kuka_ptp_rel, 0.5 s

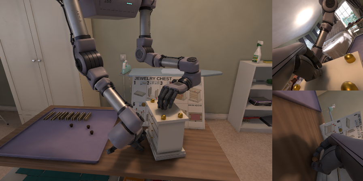R joints 8 -4 51 44 -86 -166, 301 -87 837, 23 48 -85, -81 58 11, 6, tips 15 31 124, 22 61 126, 5 44 74, -11 40 66, -27 37 59. L joints -1 -7 91 66 -94 -91, 346 1 1029, -3 -58 -81, 5 81 -58, 0, tips 15 -40 123, 21 -56 125, 5 -56 125, -12 -56 122, -30 -58 110. Torso joints 734. Base. Camera 716 -491 1329, -69 63 -35, 68 73 -2

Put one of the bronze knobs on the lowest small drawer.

R: GRIP(0.0)
R: SET_thumb({thumb_x 0.7, thumb_y 7.8, thumb_z -2.8})
R: SET_index({index_x -0.9, index_y -8.3, index_z -3.8})
R: SET_middle({middle_x 0.0, middle_y 0.1, middle_z -5.6})
R: SET_ring({ring_x 0.0, ring_y -0.3, ring_z -4.3})
R: SET_little({little_x -0.1, little_y -0.7, little_z -4.3})
L: GRIP(33.7)
